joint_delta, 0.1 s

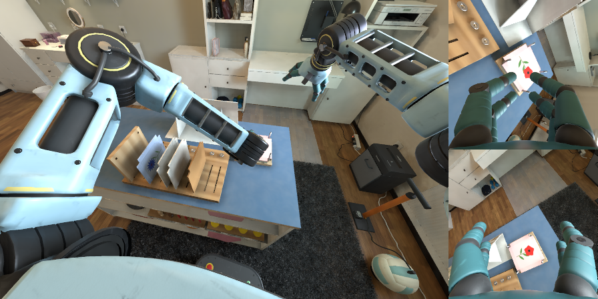R joints 103 12 -92 49 -102 67 -24, 732 -100 1156, 62 4 -79, -33 -89 -30, 112, tips 19 -66 131, 19 66 131, -19 66 131, -19 -66 131. L joints 115 15 -126 113 -126 68 88, 526 47 994, 70 7 -71, 67 -41 62, 20, tips 19 18 131, 19 -18 131, -19 -18 131, -19 18 131. Torso joints 723. Base. Head 17 50. Camera 129 22 1425, 62 19 -76, 29 -96 0

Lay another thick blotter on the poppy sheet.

R500499500499500500500500t500500500i500500500m500500500r500500500 L585630496532690435143500t500500500i500501500m500500500r500500500 B500500500
